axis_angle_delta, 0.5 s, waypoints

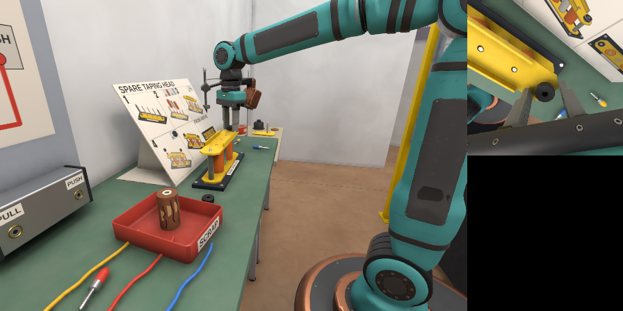R 552 -224 114, 0 0 -100, 72 -69 0, 44. Camera 377 552 303, 19 -92 -35, -98 -21 0

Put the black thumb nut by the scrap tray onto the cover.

position: 0.0 0.1 1.8; rotation: 0.16 0.21 0.96 0.5; gripper: 4.6
